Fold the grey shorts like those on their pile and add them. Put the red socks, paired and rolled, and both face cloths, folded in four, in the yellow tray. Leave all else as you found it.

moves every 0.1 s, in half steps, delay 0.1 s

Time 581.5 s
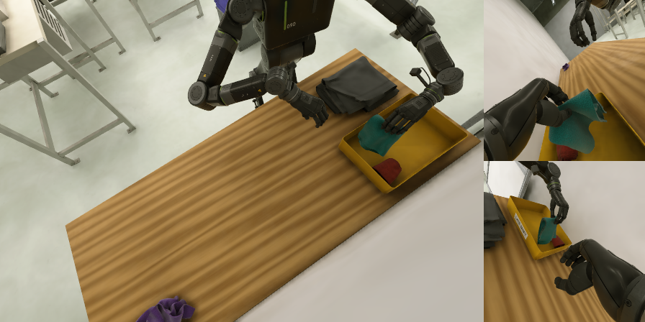C565 R543690376519598492590479463033t515523624i521570625m504571625r488570621l472573609e439674399 L613705369460588474574547547006t517460623i523439626m504440626r487447622l472446609e648676467

L515532511497500505500
L516528513497500505500
L520524517497500505500
L524518519e503502513
L527514519e508496512
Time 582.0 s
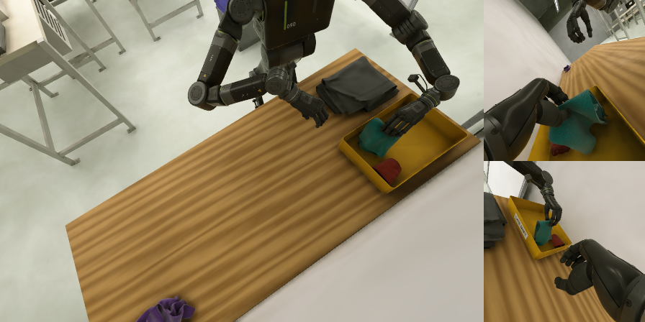C565 R543690376519598492590479463033t515523624i521570625m504571625r488570621l472573609e439674399 L618714372456585471572553546006t517460623i523439626m504440627r487447622l472446609e647679469

L530510519
L529508522
L529506522
L528508521
L527510519
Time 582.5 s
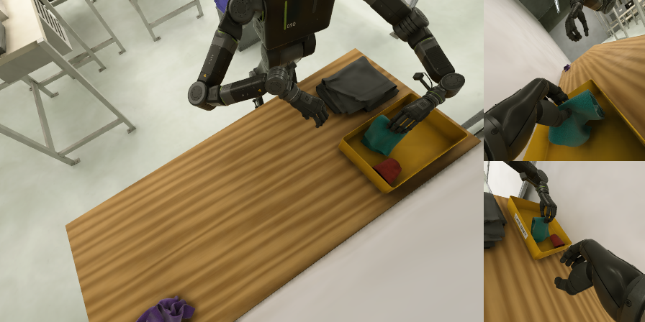C565 R543690376519598492590479463033t515523624i521570625m504571625r488570621l472573609e439674399 L626717377456585471572553546006t517460623i523439626m504440627r487447622l472446609e648679473

L527514519503500497500
L524516519503500495500
L523518517503500495500
L523518517502500496500
L521520516502500496500
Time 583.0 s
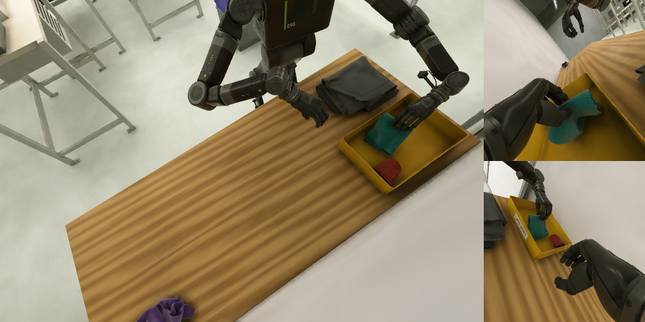C565 R543690376519598492590479463033t515523624i521570625m504571625r488570621l472573609e439674399 L633722382459587473573549547006t517460623i523439626m504440626r487447622l472446609e649679474

L521522516503500495500
L521522516503500495500
L523520517503500495500
L523520517503500495500
L521520516505500493500
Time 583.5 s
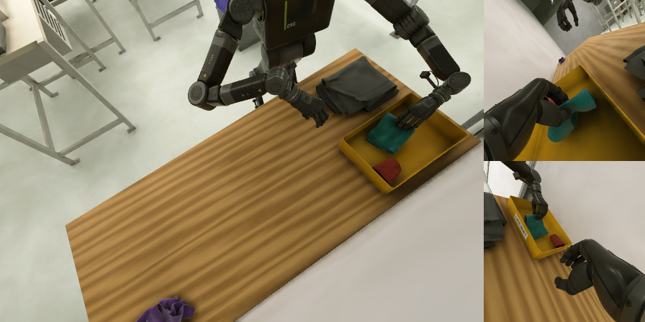C565 R543690376519598492590479463033t515523624i521570625m504571625r488570621l472573609e439674399 L639728386462589476575545548006t517460624i523439626m504440626r487447622l472446609e649679475

L521520516506500492500
L521518516507500489500
L521518516507500489500
L521518516508500488500
L523518517507500486500e508488503
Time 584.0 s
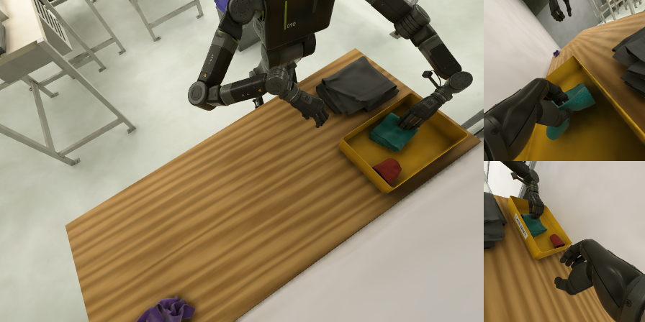C565 R543690376519598492590479463033t515523624i521570625m504571625r488570621l472573609e439674399 L647735390471594482579534551006t517461624i523440626m504440626r487447622l472446609e650678474

L523516517507500486500e510488505
L524514519508500488500
L524514519508500488500
L526510518508500488500
L523510517508500488500
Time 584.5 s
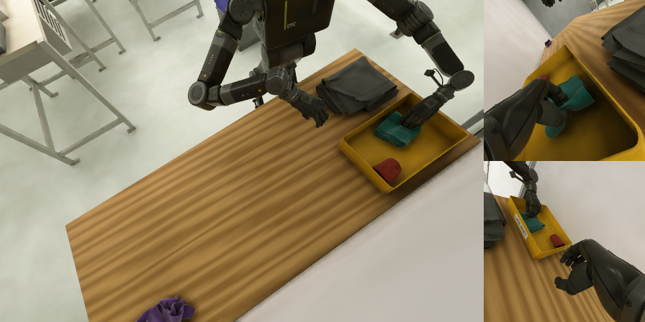C565 R543690376519598492590479463033t515523624i521570625m504571625r488570621l472573609e439674399 L654739395482598489582521553006t517461624i523440625m504441626r487448622l472446609e651675475

L516506513
L505502506
hold
hold
L501500504i497516494
L502500506t500484492i498510496m501505497r500496500l500496500
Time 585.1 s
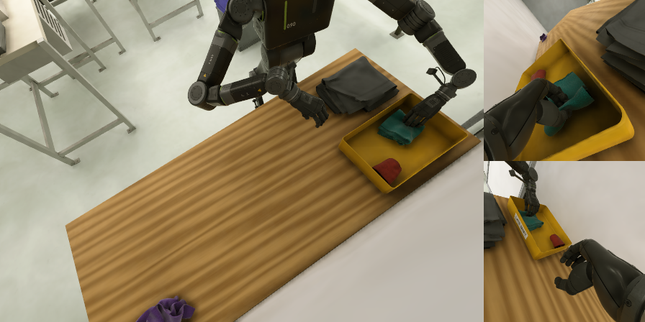C565 R543690376519598492590479463033t515523624i521570625m504571625r488570621l472573609e439674399 L656740396485598490583518553006t517461624i523440625m504441626r487448622l472446609e652675476

L504498505t499502499i499498499m500495499r500487500l499491500
L504498505t499515501i500490500m500488500r500482500l501486500
L504498505t499516501i500488500m500488500l500489500
L501496504t499515500i500489500m500490500r500491500l500491500
L501494504t499506500i500496500m500494500l500493500
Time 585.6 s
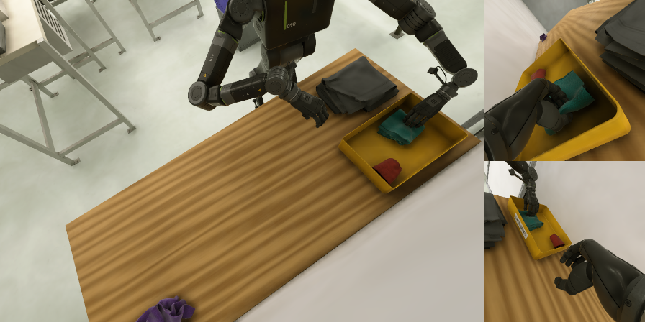C565 R543690376519598492590479463033t515523624i521570625m504571625r488570621l472573609e439674399 L658740398485598491583518553030t515475625i521430625m504430625r487430622l472432609e652674476

L501496504t500501500m500498500
L503496503i500502500m500501500
L503496503m500502500
L503494503t500499500
L503496503t500496499r500505500l500504500
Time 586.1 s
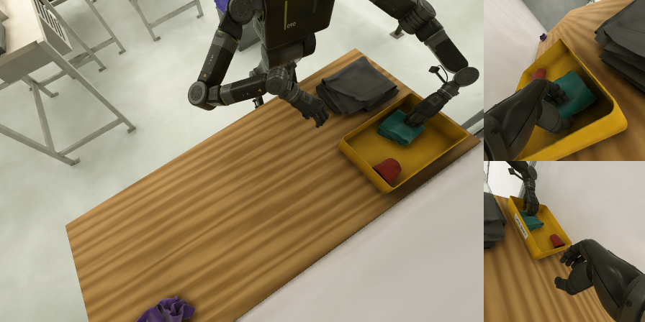C565 R543690376519598492590479463033t515523624i521570625m504571625r488570621l472573609e439674399 L659739398485598491583518553035t515478624i521429625m504428625r487428622l472426610e652674476

L503496503t500492499i500503500
Lt500501500i500500501r500499500l500499500
Li500499500r500497500
Lt500504501
hold
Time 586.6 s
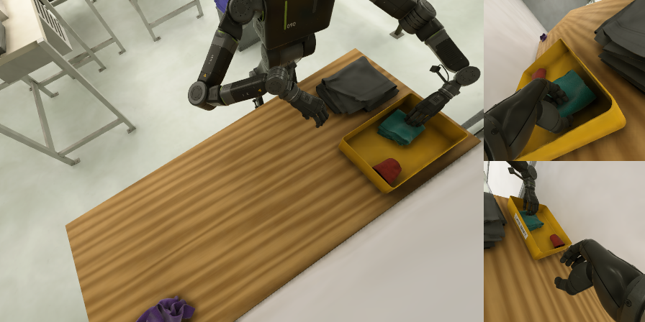C565 R543690376519598492590479463033t515523624i521570625m504571625r488570621l472573609e439674399 L659739399485598491583518553034t515478625i521429625m504428625r487428622l472426610e653674476

hold
L496496501
hold
L497498503
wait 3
L504482505505498493500
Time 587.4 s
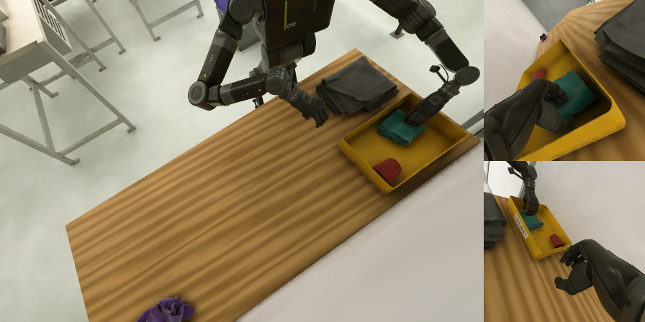C565 R543690376519598492590479463033t515523624i521570625m504571625r488570621l472573609e439674399 L659739399485598491583518553034t515477625i521428625m504428625r487428622l472426610e653674477

L508468509508494485500
L508460509508492485500
L501460504508492488500
L496460501508490491500
L493460501508490491500
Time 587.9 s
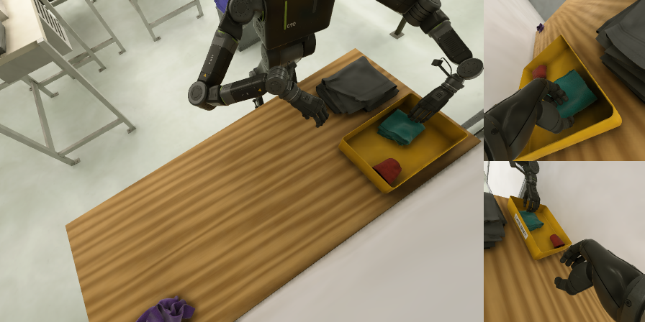C565 R543690376519598492590479463033t515523624i521570625m504571625r488570621l472573609e439674399 L661731400496600497581505559034t515477625i521428625m504428625r487428622l472426610e657668483

L493460501506490492500e514472517
L490460501506490492500
L488458502505486493500
L485460505505484496500
L483462504503484497500
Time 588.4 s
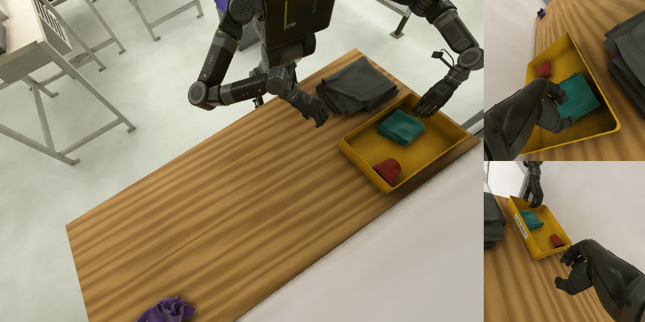C565 R543690376519598492590479463033t515523624i521570625m504571625r488570621l472573609e439674399 L659721400503600503573495568034t515477625i521428625m504428625r487428622l472426610e660662488

L481464503503484497500
L480464504502484499500
L475468505502484499500
L474470506503484497500
L473470505503486497500
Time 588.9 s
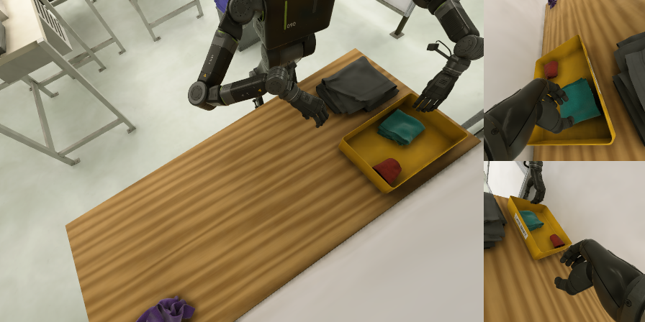C565 R543690376519598492590479463033t515523624i521570625m504571625r488570621l472573609e439674399 L653711402505600507561492579034t515477625i521428625m504428625r487428622l472426610e662658492

L473470505503486497500
L473474505502486499500
L483482504502492499500
L493492504
L498498501500500500500
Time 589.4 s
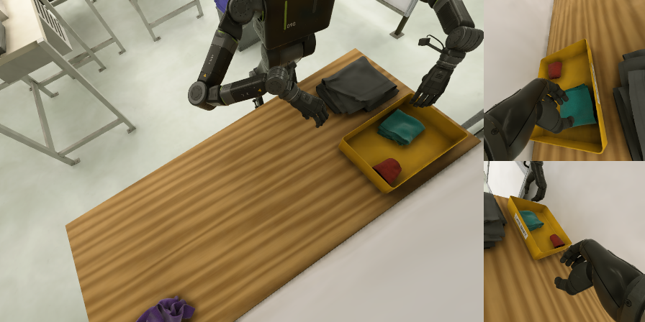C565 R543690376519598492590479463033t515523624i521570625m504571625r488570621l472573609e439674399 L648706403506599509553489584034t515477625i521428625m504428625r487428622l472426610e663655494

hold
L499500498t500503500i500498500m500498500r500497500l500498500
L500510482498508501500t500508500i500492500m500492500r500492500l500492500
L503522466498514501500t500514500i500487500m500487500r500488500l500487500
L503530458498516501500r500489500
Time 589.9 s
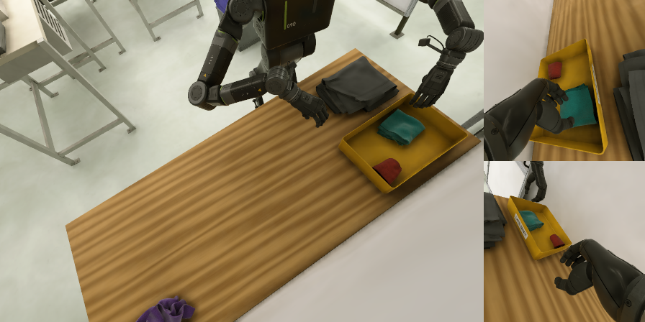C565 R543690376519598492590479463033t515523624i521570625m504571625r488570621l472573609e439674399 L649708400505600508556490582044t515482625i521423625m504423625r487423622l472421610e662658490

L505534459498518501500
L503536463496518501500
L501538467496518501500
L501540470497518503500
L499542474497518503500
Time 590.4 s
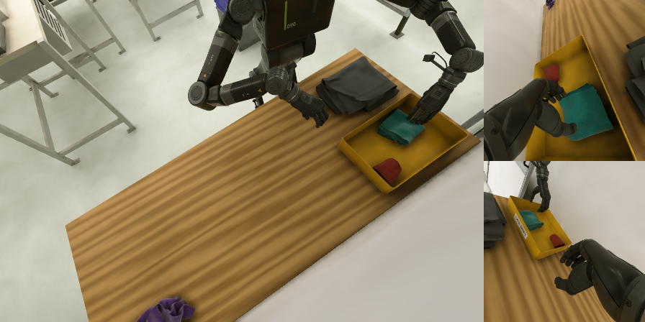C565 R543690376519598492590479463033t515523624i521570625m504571625r488570621l472573609e439674399 L650719390504600505569493572062t515492625i521415625m504415625r487414622l472413610e657665477

L499546480496518501500
L499548483496518501500
L500548487497518503500
L498546491497516503500e480514467
L497536497497510503500
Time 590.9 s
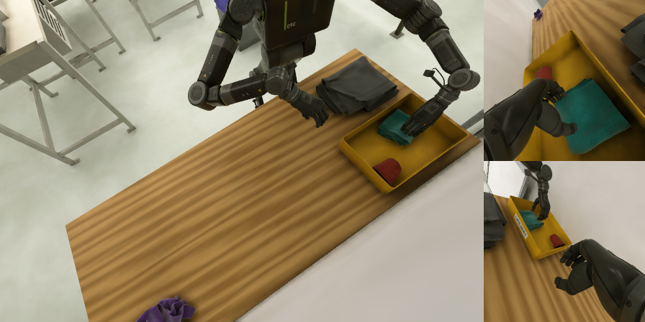C565 R543690376519598492590479463033t515523624i521570625m504571625r488570621l472573609e439674399 L650733384502600502581498558062t515492625i521415625m504415625r487414622l472413610e651670467

L497520500
L498514501
L498514501
L498514501
L500512503
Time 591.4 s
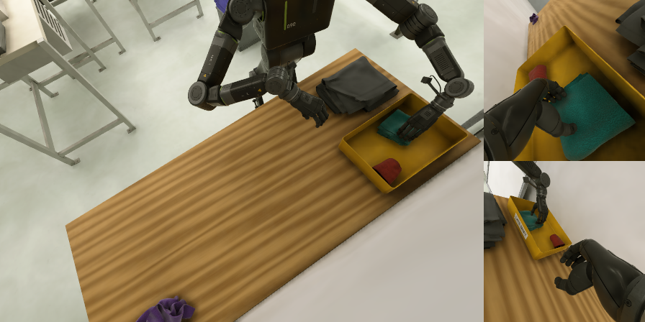C565 R543690376519598492590479463033t515523624i521570625m504571625r488570621l472573609e439674399 L650738384501600501582499557062t515492625i521415625m504415625r487414622l472413610e649672465

L505508506
L511504509i500499500
L515502511
L516502510
L516502510i500500501
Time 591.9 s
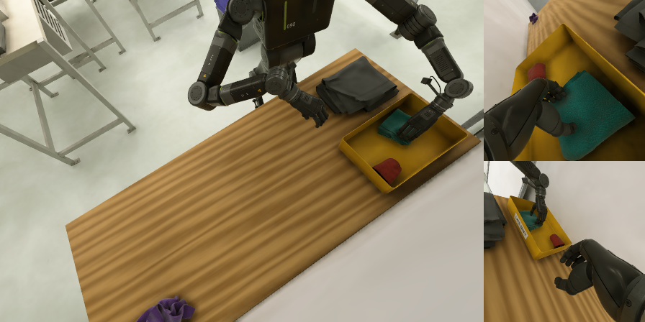C565 R543690376519598492590479463033t515523624i521570625m504571625r488570621l472573609e439674399 L652739385501600501582499557061t515491625i521414625m504415625r487414622l472413610e649672465

L516502510
L515502511t500502500
L515502511t500502499
L518502511t500503499i499501500m500500501
L516502510i499502500
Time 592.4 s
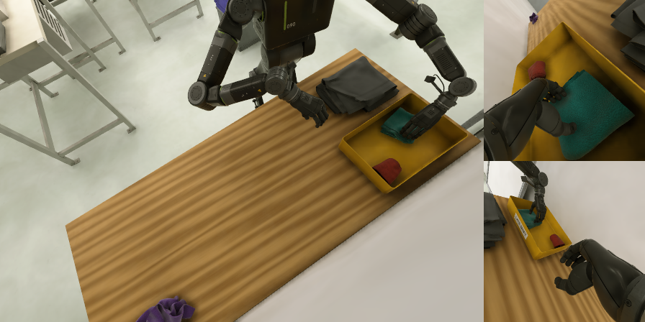C565 R543690376519598492590479463033t515523624i521570625m504571625r488570621l472573609e439674399 L656739387501600500582499557062t515491624i521413626m504414625r487414622l472413610e649672466

L509502508
Li500502500
hold
Lt500502501
L501498504
L501480504i501502499m501500499
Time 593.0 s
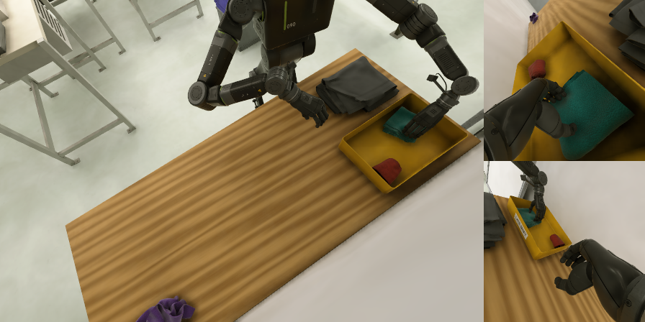C565 R543690376519598492590479463033t515523624i521570625m504571625r488570621l472573609e439674399 L657739387501600500582499557063t515493624i520414626m504415626r487414622l472413610e650672466

L501460504t500501500
L498446504502496499500t500497500i501500500m500501499r500505500l500504500
L494444505502490499500t500498500i500499500m499500500r500500499l501500500
L490446506500488497500e523476533
L486448512500486497500r500497500
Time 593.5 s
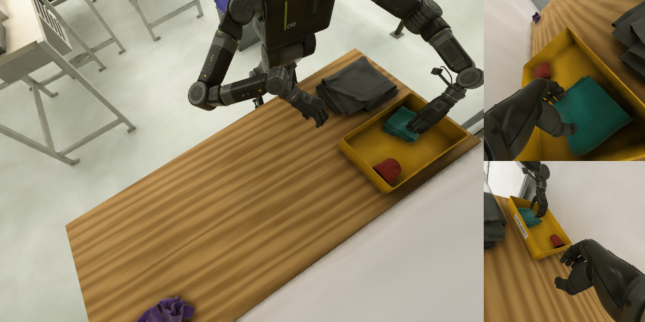C565 R543690376519598492590479463033t515523624i521570625m504571625r488570621l472573609e439674399 L657728388502600502580497561062t515492625i521415625m504415625r487416622l472414610e655667472

L482448516503486497500l500499500
L479452518503484497500
L476454518502482499500
L474456519502478499500l500499500
L471458522501476502500
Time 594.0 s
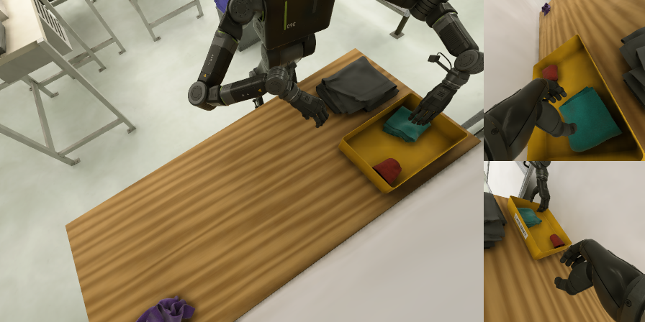C565 R543690376519598492590479463033t515523624i521570625m504571625r488570621l472573609e439674399 L651714393505600504567494574062t515492625i521415625m504415625r487414622l473412609e660662483

L471462525500474500500l499499499
L468464527502474499500
L464466528501476502500
L462470527501476502500l500498499
L465474527500478500500
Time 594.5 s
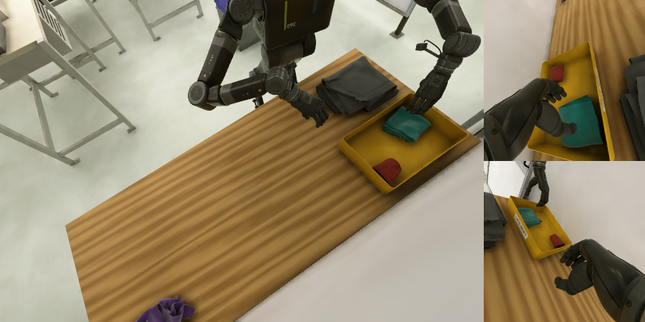C565 R543690376519598492590479463033t515523624i521570625m504571625r488570621l472573609e439674399 L643706400503600506548493587062t515492625i521415625m504415625r487414622l473414610e663656493

L477484517500486500500
L492494506l499497499
hold
hold
hold
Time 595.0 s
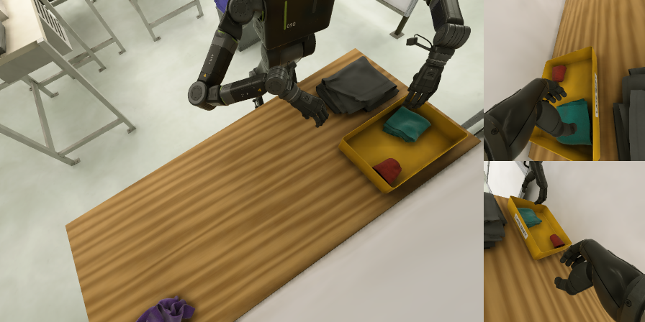C565 R543690376519598492590479463033t515523624i521570625m504571625r488570621l472573609e439674399 L640704402503600506543493590062t515492625i521415625m504415625r487414622l473415610e663655496

R495510470499504498500t500497500i500504500m500503500r500504500l500504500 L475498477494490500500t500498500i500504500m500503500r500503500
R489522438499510498500t500494500i500506500m500505500r500506500l500506500 L451502452488482502500t500496500i500506500m500505500r500505500l499503499
R486526425500512497500 L441504443484480503500t500496500l500506499
R486526422499512496500 L442504441484480503500t500496500i500505500m500505500r500505500l500506499e489524462
R489526425497512497500 L444504443484480503500t500496500m500505500r500505500l500501499e486526459
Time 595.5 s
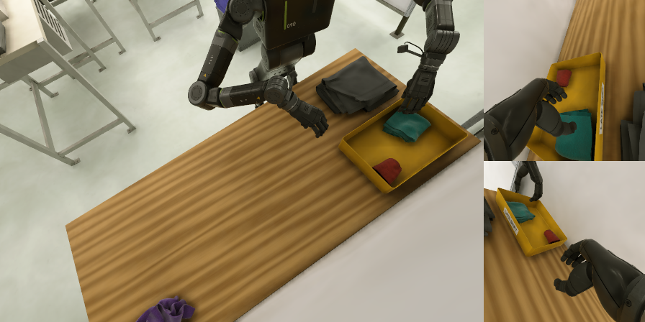C565 R541695361520597490587477456043t515518624i521576625m504576625r488576622l472578609e439675400 L629705390501600497529503596052t515488625i521421625m504420625r487419622l473421610e661660488

R490526427497512497500 L444502443484478503500t500496500l500501500
R490524427497512497500 L443504446484478503500t500500499i500500501m501500500
R489524428497512497500 L443504446484478503500t500494499i500503500m500501500l500501500
R487524427497512497500 L443504446484478503500t500498500i500501500
R487524427497512497500 L443504446483480501500t500496500i500502500
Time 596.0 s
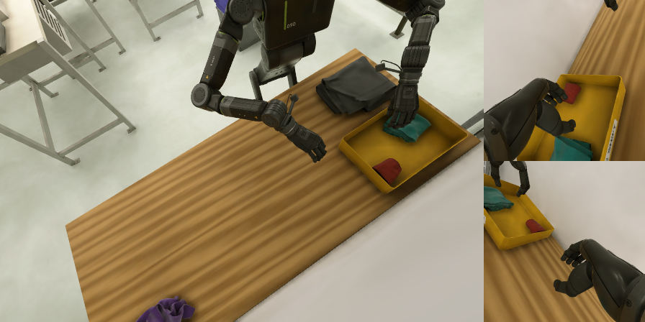C565 R539702342521597487582475448044t515517624i521576625m504576625r488576622l472578609e442677399 L615706375500599484511516598044t515483624i521424625m504423625r487423622l473422609e654671475

R490524427497512497500 L443504446483480501500t500501500i500499500
R491522434497512497500 L447504450486480502500
R495512460 L468500469490488501500
hold
hold
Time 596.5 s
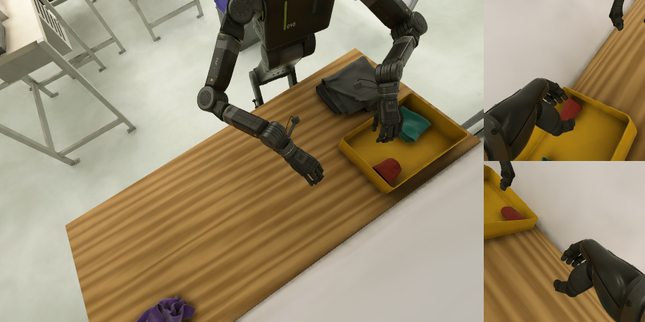C565 R536708326522596484576473441044t515517624i521576625m504576625r488576622l472578609e447678397 L603707363501596473496527596044t515483624i521424625m504424625r487423622l473422609e645680466

L501498504
hold
hold
L501500502
L501500502
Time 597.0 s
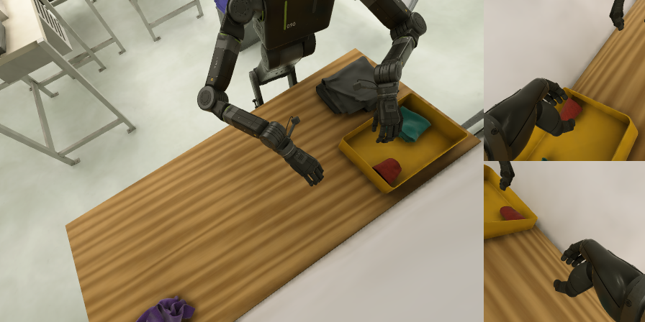C565 R537708326522596484576472442044t515517624i521576625m504576625r488576622l472578609e447678397 L604708363502596473496527596044t515483624i521424625m504424625r487423622l473422609e645680466

hold
hold
hold
hold
B501498500
B501493500
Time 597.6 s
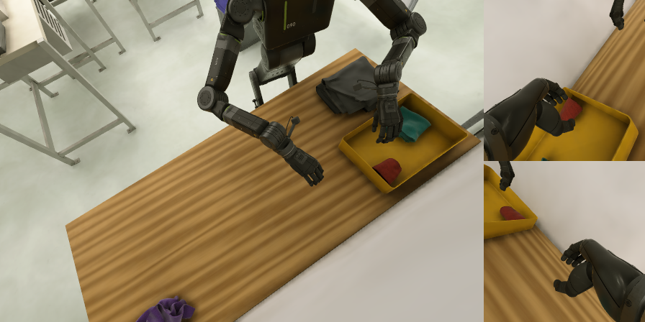C565 R536708326522596483576473442044t515517624i521576625m504576625r488576622l472578609e447678397 L604708363501596473496528596044t515483624i521424625m504424625r487423622l473422609e644680466

B502488500
B504483501
B505479501
B505474501
B506469500
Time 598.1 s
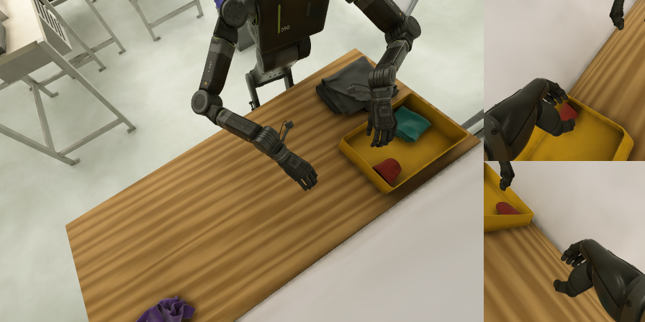C565 R527708320522596484577473442044t515517624i521576625m504576625r488576622l472578609e438678391 L594708357501596473496527596044t515483624i521424625m504424625r487423622l473422609e636680461

B507466501
B509462501
B509458501
B510454501
B511451501
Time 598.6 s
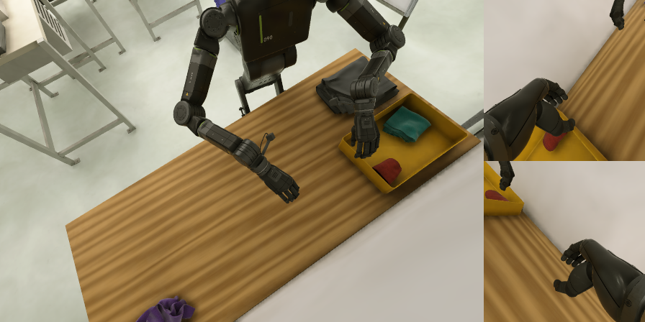C565 R510708309522596484577473442044t515517624i521576625m504576625r488576621l472578609e420678379 L577708346501596473496527596044t515483624i521424625m504424625r487423622l473422609e617680449

B511447501
B512444502
B513442502
B513439501
B513438501
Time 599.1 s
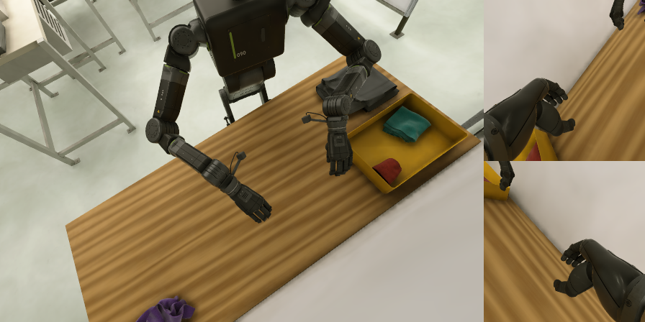C565 R481708290522596484577473442044t515517624i521576625m504576625r488576622l472578609e394678361 L548708327502596473495527596044t515483624i521424625m504424625r487423622l473422609e590680432

B514435502
B514434502
B514434502
B515432502
B515432502
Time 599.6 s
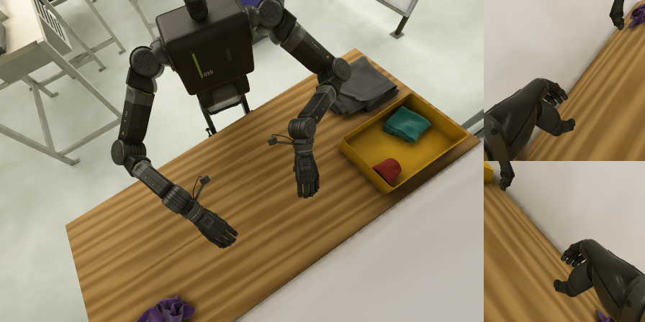C565 R454708271522596484577472443044t515517624i521576625m504576625r488576622l472578609e363678340 L520708309502596473495528596044t515483624i521424625m504424625r487423622l473422609e559680413

B514434501
B514433501
B514433502
B514435502
B514435502
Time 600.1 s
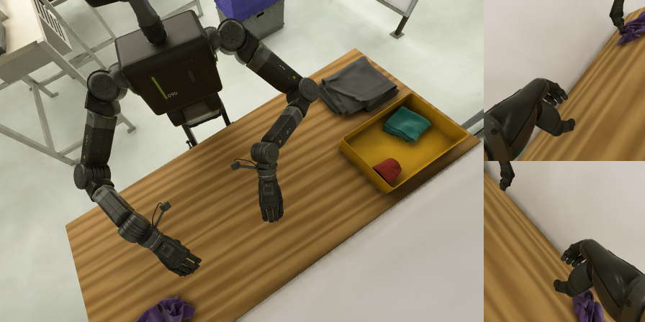C565 R423708251522596484578472443044t515517624i521576625m504576625r488576622l472578609e332678318 L489708289502596473494528596044t515483624i521424625m504424625r487423622l473422609e527680393

B513439501
B513440501
B512443502
B512446502
B511448501
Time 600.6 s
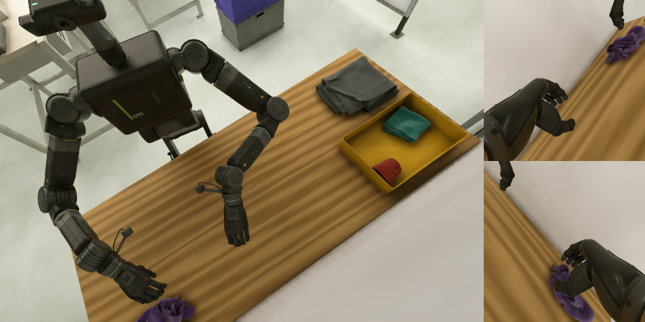C565 R394708230523596484578472444044t515517624i521576625m504576625r488576622l472578609e305678299 L460708269502596473493527596044t515483624i521424625m504424625r487423622l473422609e500680375

B510452501
B510455501
B509458501
B508463501
L503498503 B507467501
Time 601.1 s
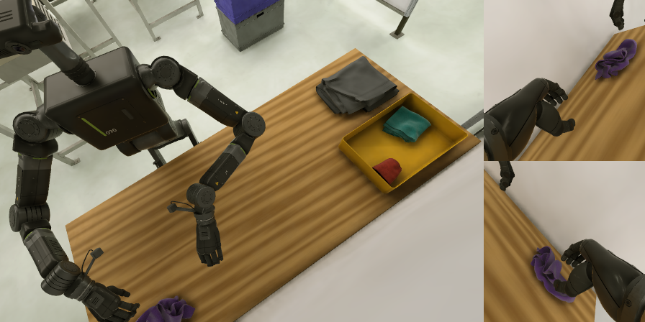C565 R374708217523596484578472444044t515517624i521576625m504576625r488576622l472578609e285678285 L440708256503596473493527596044t515483624i521424625m504424625r487423622l473422609e479680361

B506471501
B505475501
B505479500
B504485500
B502490500
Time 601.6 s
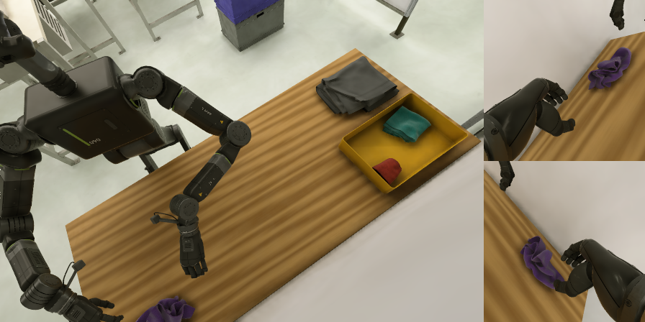C565 R365708210523596484578472444044t515517624i521576625m504576625r488576622l472578609e274678278 L431708249503596473493527596044t515483624i521424625m504424625r487423622l473422609e469680354

B501494501
hold
hold
hold
hold
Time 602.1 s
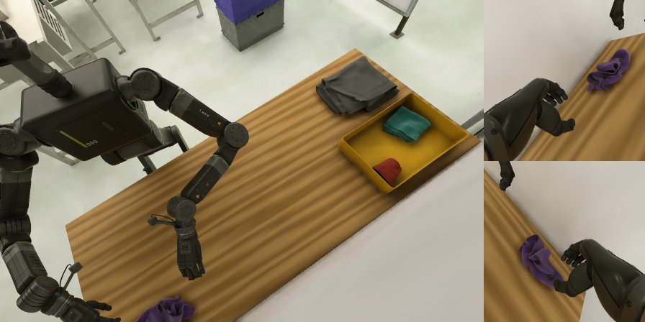C565 R365708210523596484578472445044t515517624i521576625m504576625r488576622l472578609e273678277 L431708249503596473493527596044t515483624i521424625m504424625r487423622l473422609e467680353

hold
R509510508494504492500t500501500i500499500r500497500l500496500 L494496502500502500500
R521520516487506485500t500508500i500496500m500499500 L491496502
R527524519484508482500t500503500i500498500m500498500r500498500l500498500 L490496503500504500500
R526522515484508482500t500505500i500497500r500499500l500499500 L491494505500504500500
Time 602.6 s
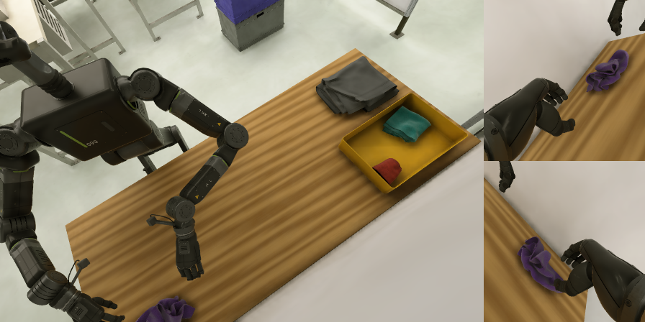C565 R369712212532591475572460444037t515522624i521573625m504575625r488574622l472575609e273684281 L429707249502596473495527596044t515483624i521424625m504424625r487423622l473422609e467680353

R523524512486508483500t501512498i500493499m500495500 L491494505500504500500
R523524509486508483500t500501500i500499500m500500501 L490496503
R523524509484508482500t500496500m500499500 L488496502501504502500
R521524506484508482500t499493501 L488496502
R520524504486508483500 L491496502502504499500
